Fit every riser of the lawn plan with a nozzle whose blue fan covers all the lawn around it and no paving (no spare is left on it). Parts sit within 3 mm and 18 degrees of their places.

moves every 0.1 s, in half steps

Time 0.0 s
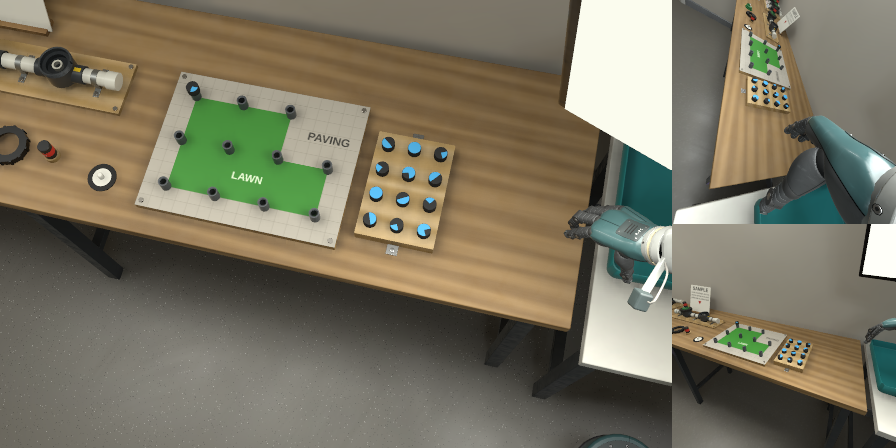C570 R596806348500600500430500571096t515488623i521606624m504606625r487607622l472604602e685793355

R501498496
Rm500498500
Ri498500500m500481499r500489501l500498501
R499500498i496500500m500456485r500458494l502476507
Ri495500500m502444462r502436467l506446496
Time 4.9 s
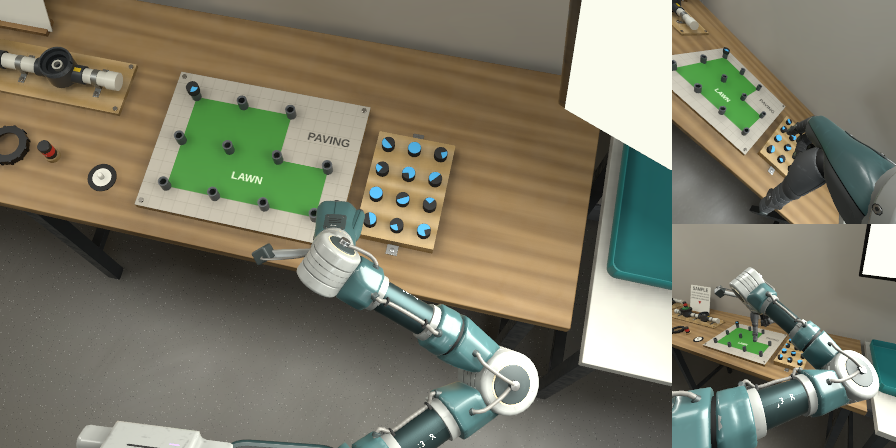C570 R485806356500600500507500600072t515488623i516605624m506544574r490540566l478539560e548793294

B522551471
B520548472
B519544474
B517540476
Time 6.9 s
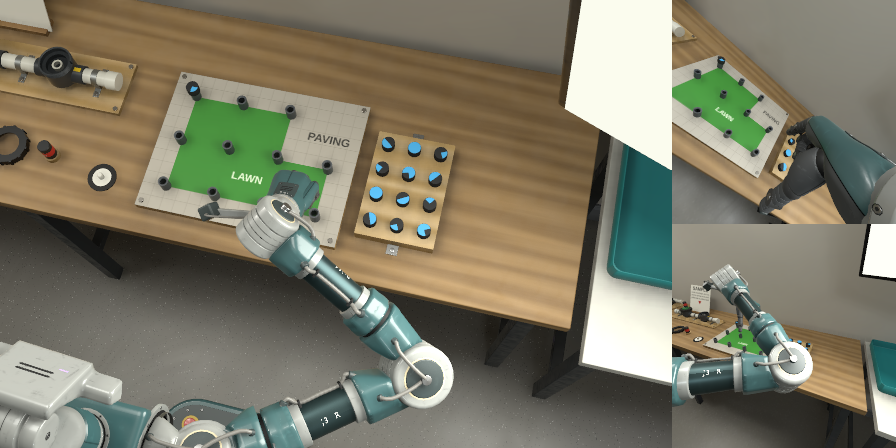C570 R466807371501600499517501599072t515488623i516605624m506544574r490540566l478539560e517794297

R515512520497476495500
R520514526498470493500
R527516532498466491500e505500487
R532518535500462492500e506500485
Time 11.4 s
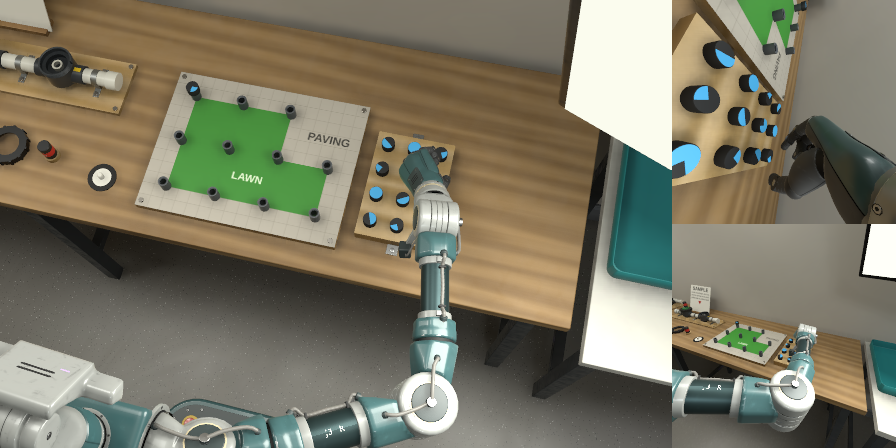C570 R533848405549572549429500570025t515518624i516573625m506543574r490540566l479539559e519805285

R500534498t500506499i500495499m500500499r500501500
R500522500t500502500i500499500m500500499
R498514500t500503500i500497500
Rt500507499i500493499m500500498r500500498l500500498
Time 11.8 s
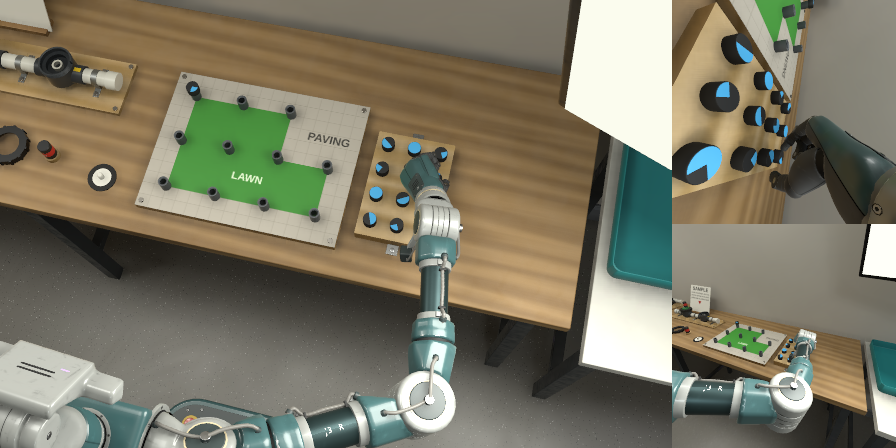C570 R534854405549572549429500570021t515521624i516571625m506543573r490541566l479539560e518808285

R497500497t500500501i500501500m500500501r500499500l499500500
Rt500499500l500500501
Rr500500501l500500501
R498500500t500498500
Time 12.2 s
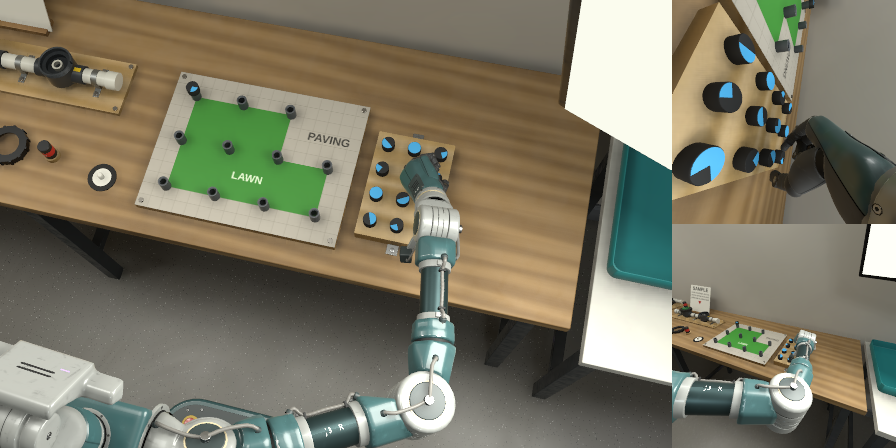C570 R534854405549572549429500570020t515522624i516571625m506543574r490540566l478539560e518808285

R498508500t500499500e499498506
R496518499500502500500
R496522499
R496524499t500503500i499499500
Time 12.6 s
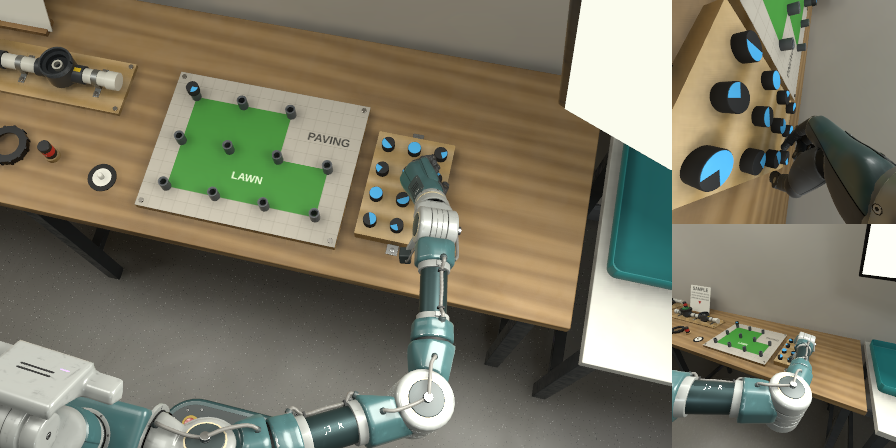C570 R534857405549572549429500571021t515521624i516572625m506543574r490540566l478539560e518808286

R498514500t500505500i499497500
R496506499
Rt500504500i500496500
R497500497t500503500i500496500
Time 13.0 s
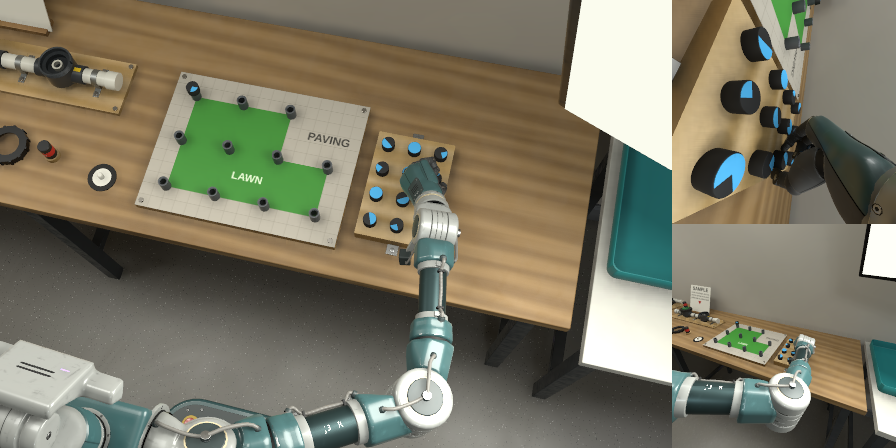C570 R534860405549572549429500571015t515526624i515569625m506543574r490540566l478539560e518809286

Ri500496500
R497496497i500498500
R496488499t500507498i501493498m500500498r500500498l501500498
R496476499t501513496i502488496m500500497r500500497
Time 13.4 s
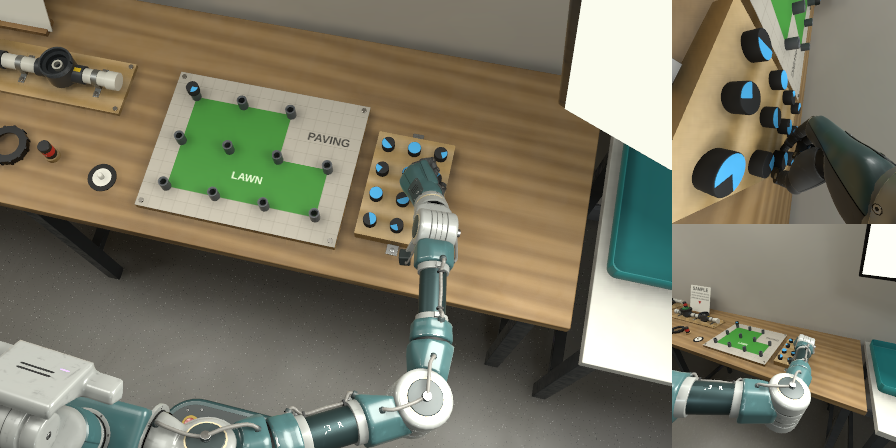C570 R534859405549572549429500571013t515527624i515567625m506543574r490540565l479539559e518809286

R498462500t501513496m500500497l501500497
R495452497t501514497i502488497m500500497r500500497
R482448497500504498500t501513497m500500497r500500497l501500497
R464448495500508498500m500500497
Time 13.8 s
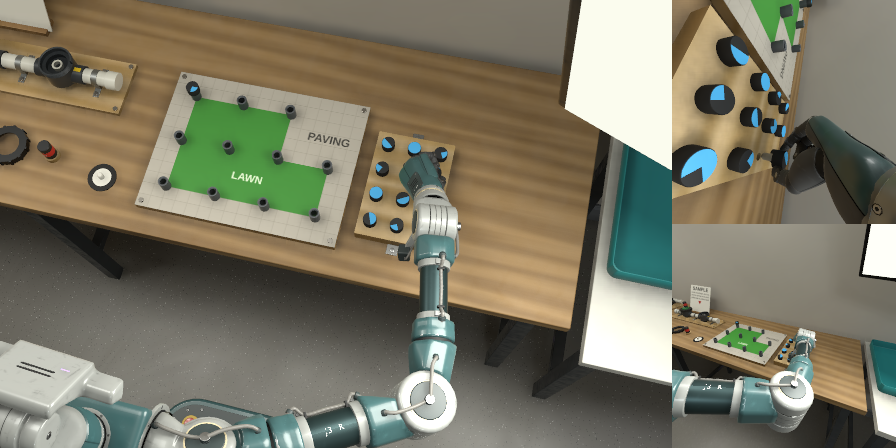C570 R533851405550572548430500572011t515529624i516567625m506543570r490540562l479539556e519806285

R440454493500516500500i501487497m500500497r500500497l500500498
R420464490498522500500m500500497l500500498
R404474490500526500500
R393484489500530500500m500500497r500501498l500501498
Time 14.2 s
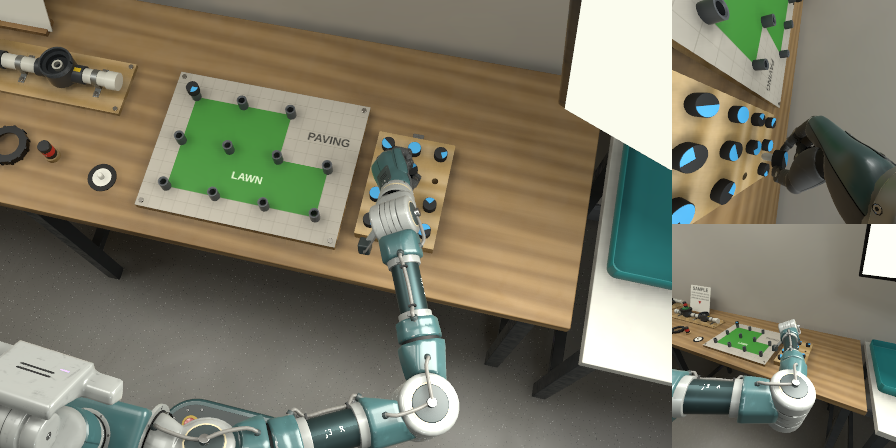C570 R518843403556572541440501580011t515529624i515567625m507543566r490540559l479539553e520804285

R391492489500532500500
R391496490502532500500
R391498489502530500500m500501498r500501499l500501499
R391498489500530500500
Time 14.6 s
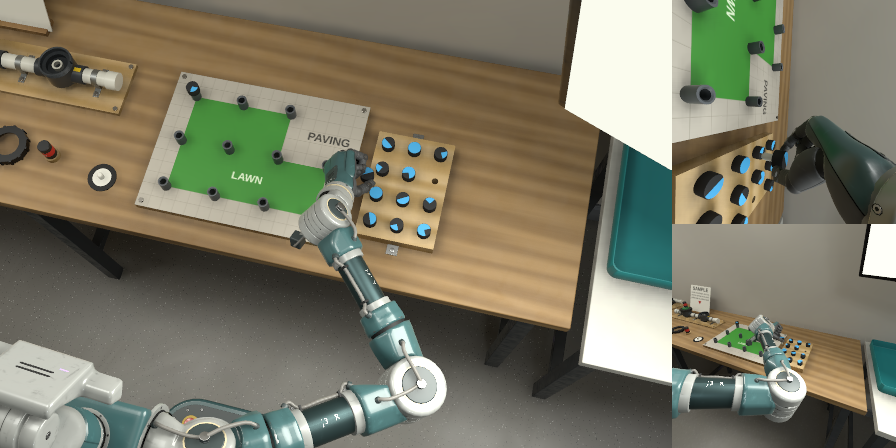C570 R496842400563572528459500591011t515529624i515567625m507544564r490541557l479540552e515811293

R391498489500530498500e452532574
R391498489500530498500t501512497r499501499l500501499e445528579
R393498489500530500500e436526581
R393498489498532500500e425526582
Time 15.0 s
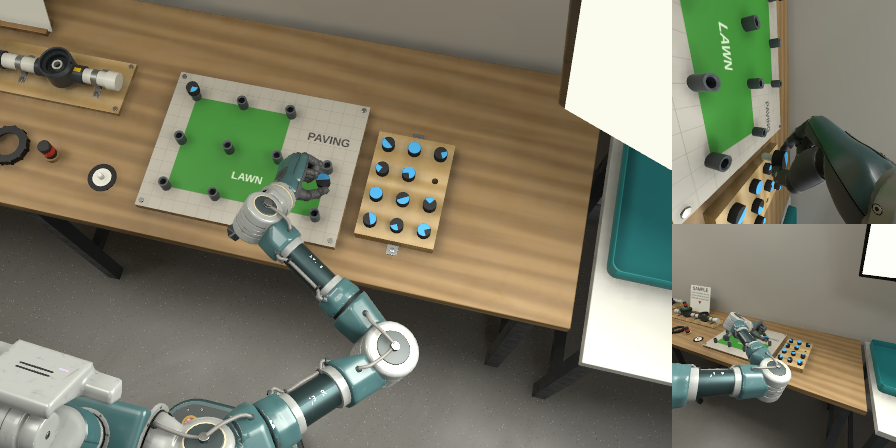C570 R474842398568572515480499598011t515529624i515566625m507544563r490542556l478542551e503818309

R393502489499532498500e415526581
R393506489499530498500e408524575
R404514488500526500500e414522560
R420516490500522500500t501511497i502489497m500501500r500501500
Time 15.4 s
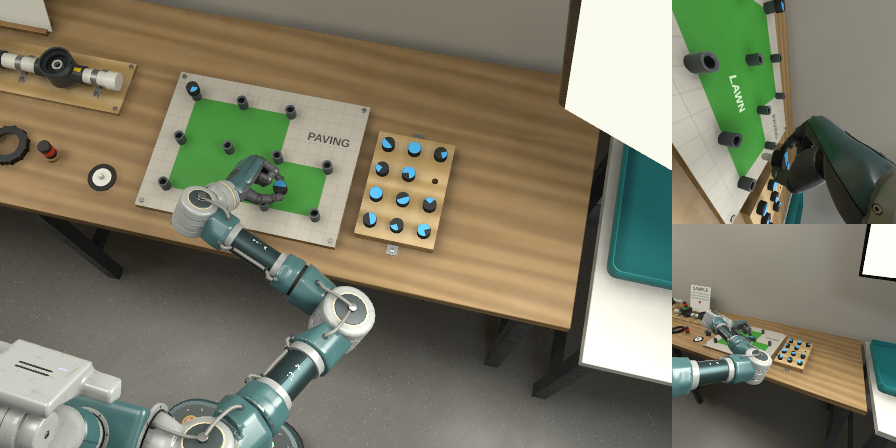C570 R453844395569572500501500600011t515529624i515566625m507544563r490542556l478542551e485823324

R442518491500516500500
R462516494498512500500
R480510497t501512497i502488497
hold
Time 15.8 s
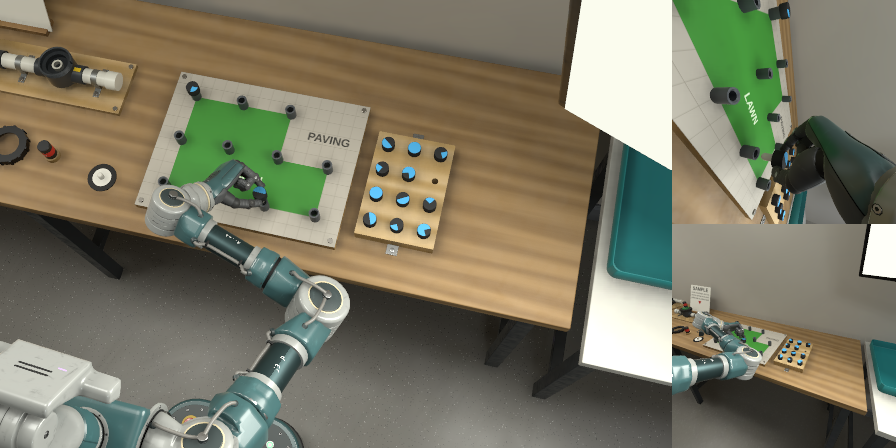C570 R444847394569572493510500599012t515529624i515566625m507545563r490543556l478542551e476825328

Rt501513496i502487496
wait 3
R498500500
R500500500
hold
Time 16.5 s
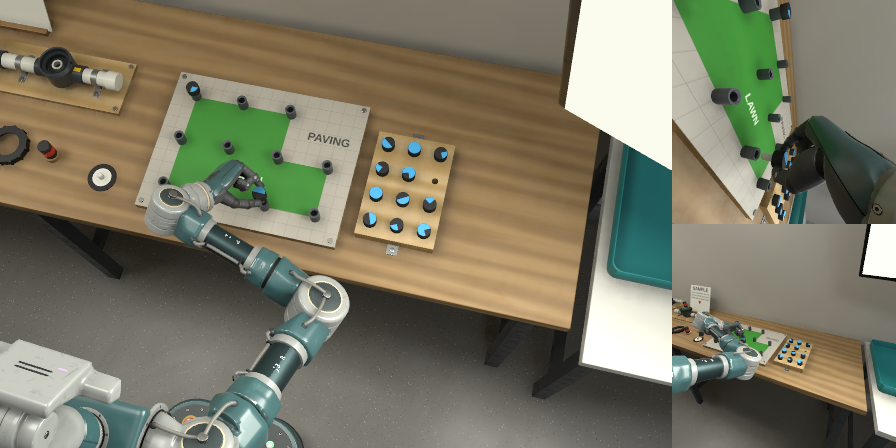C570 R444847394569572493510501600012t515529624i516566625m507545563r490543556l478542551e476825328

hold
hold
R498508500
R498516501
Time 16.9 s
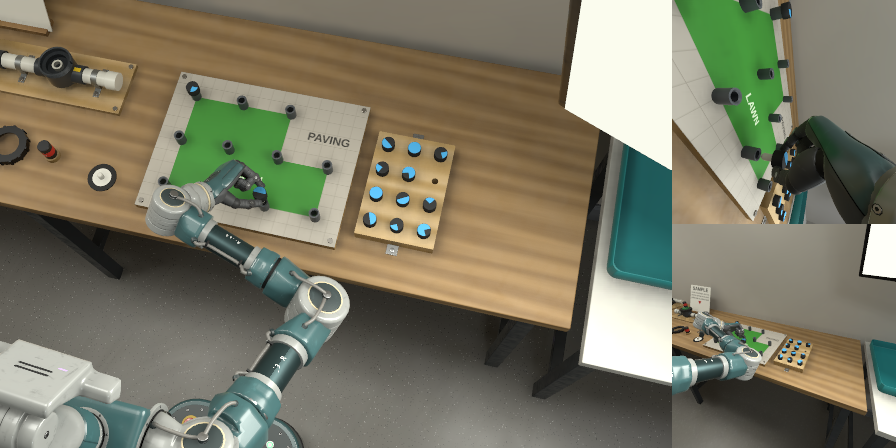C570 R445849394569572493510501600012t515529624i516566625m507545563r490543556l478542551e476825328

R498522500
R496522499
R498524500
R498524500
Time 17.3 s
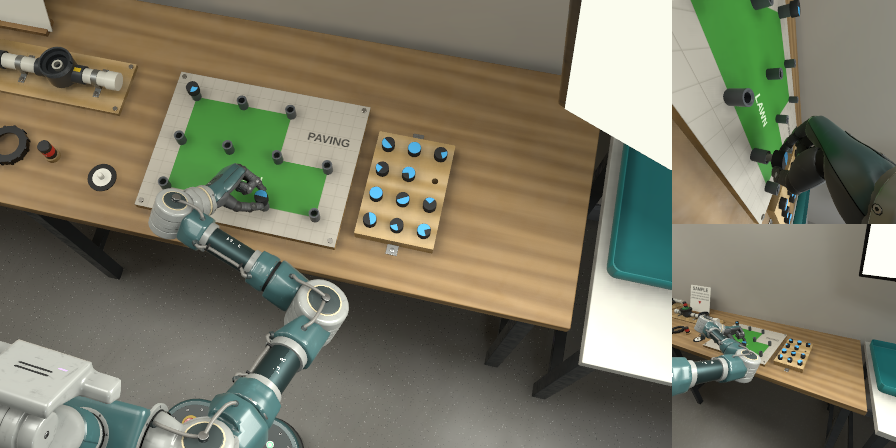C570 R444854395569572493510501600012t515529624i516566625m507545563r490543556l478542551e476828327

R499520498502500500500
R499514498
hold
R498502500
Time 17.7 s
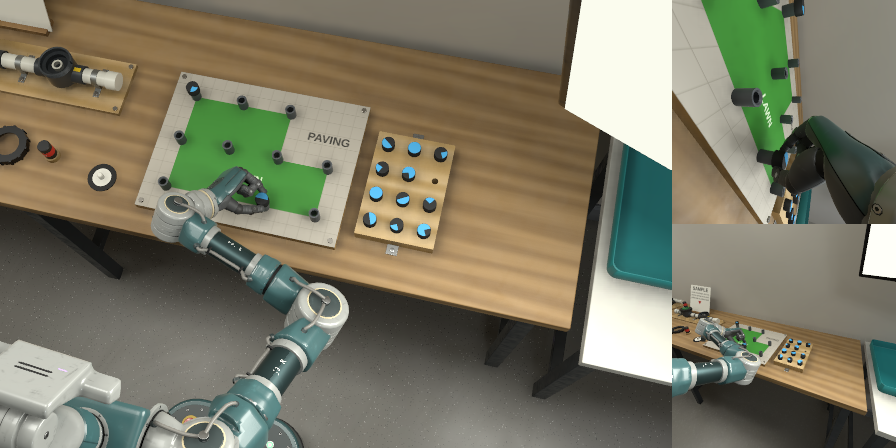C570 R444856394569572493510500600012t515529624i516566625m507545563r490543556l478542551e476829326

Rt502513497i501488497
hold
Rt502510498i501491498
R498500500t501504499i501497499
R498498500t500499500i501501500
hold
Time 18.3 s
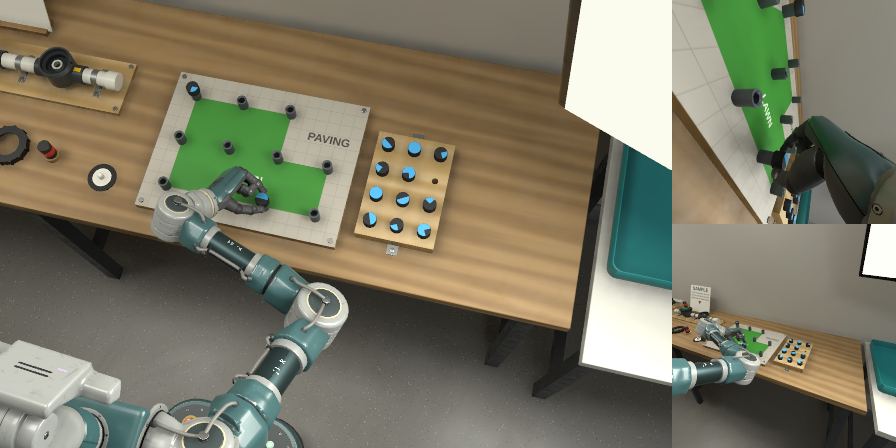C570 R444856395569572493510500600014t515527624i515567625m507545563r490543556l478542551e475829326

Rt500499500i500502500
Rt500498500i500503500
R499496498t500497500i500504500
R499484498t500497500i500501500
R500470498t501497500i500501500m500499503r500499502l500499502
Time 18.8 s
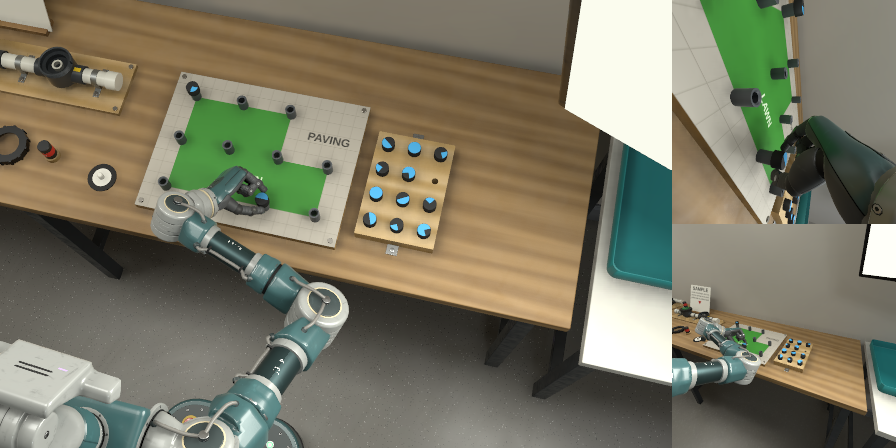C570 R444855394569572493510500600019t514524624i516570625m507545563r490543556l478542551e476829326

R512462495500496498500i500501500m500498507r500497504l500499503
R529464491499492496500m500498507r500498506l501498506
R555472485499488496500t500499500m500499507r500499504l500499504e558478476
R575478482500486494500i500501500m500500505r500500502l500500502e577476458
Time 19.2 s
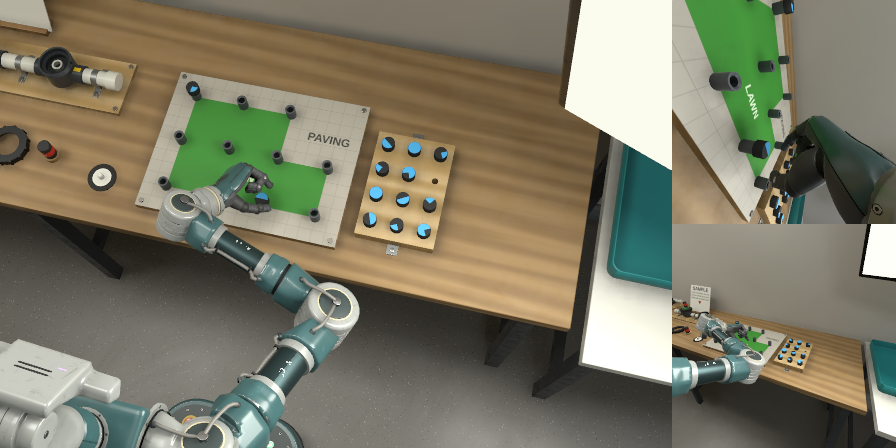C570 R451848393571571497505500600020t515522624i516571625m507543570r490540562l478540556e482825324

R592488478500482494500r500500502l500500502e588478438
R599496476500480492500r500500502e592478425
R604500473500478492500m500500501r500500502
R602500473500478492500r500500502l501500502
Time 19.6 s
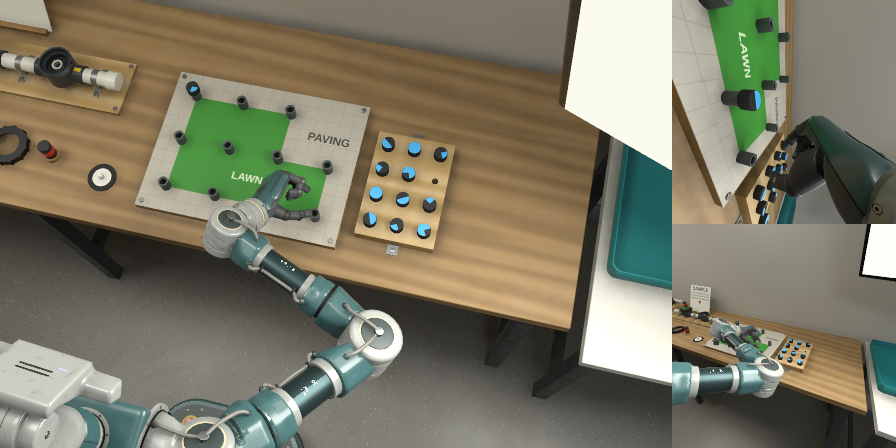C570 R471846389574567507491500600021t515522624i516572625m507543574r490540564l478540558e501820310

R604500475502478492500r500500502
R604502475502478492500
R606506474502478492500l500499501
R604512475502478492500e548452401
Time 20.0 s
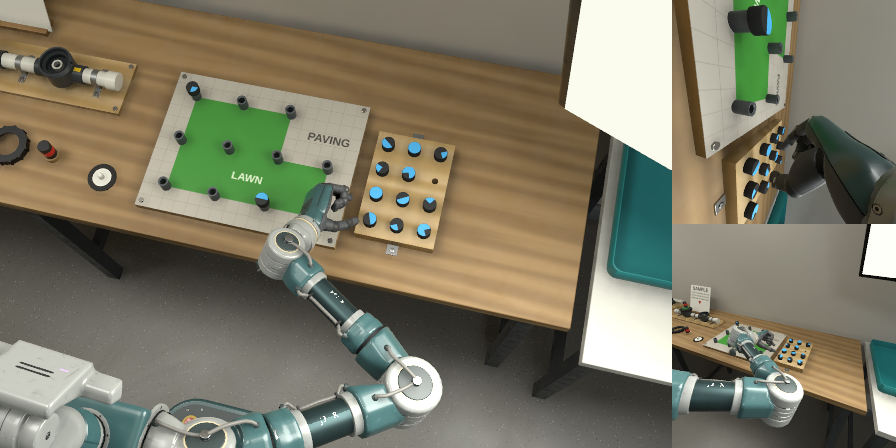C570 R494847384576562519475500597021t515522624i516572625m507543574r490540566l479540559e516813288

R593522476502480492500e538454411
R577530481503484495500
R555530485503488497500
R535526491500492498500
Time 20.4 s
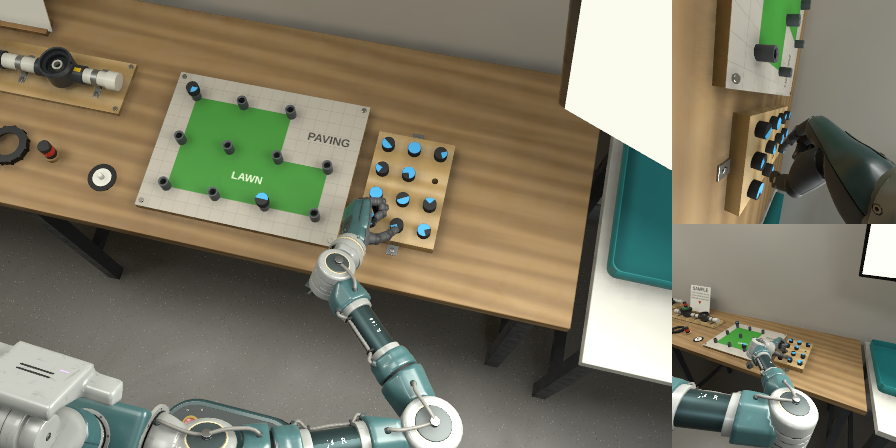C570 R511852381575559529464500593021t515522624i516572625m507543574r490540566l478539560e521806273

R516514496500496498500
hold
hold
R499498498
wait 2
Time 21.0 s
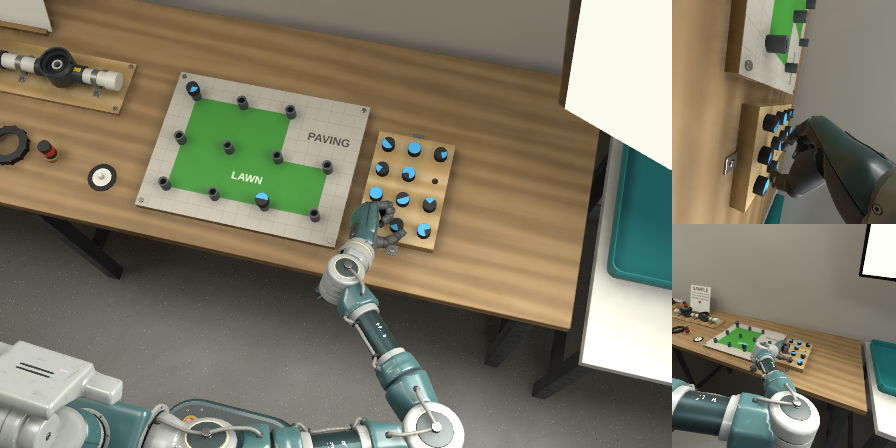C570 R513854380575558531462500593021t515522624i516572625m507543574r490540566l478539560e522806272

R498510500
R498522500
R498526500
R496522499t500503500i500499500
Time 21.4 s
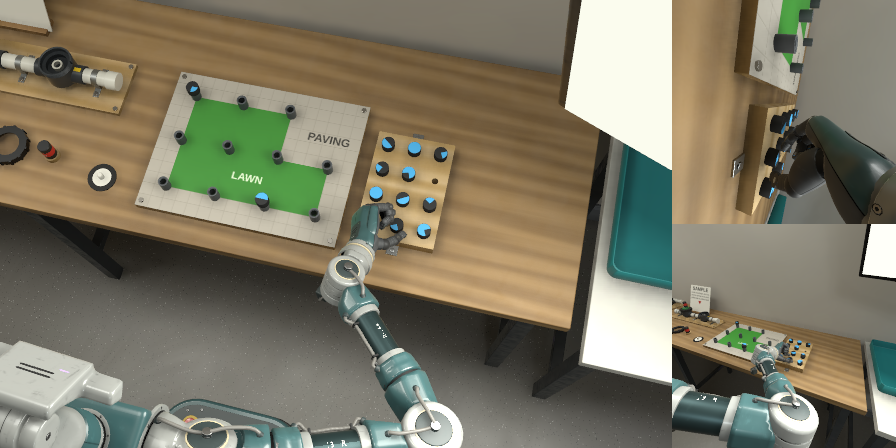C570 R513858381575558531462500593021t515522624i516572625m507543574r490540566l478539560e521807272

R496514499t500505500i500497500
R496508499
R499502498t500504500i500497500
Rt500503500i500497500
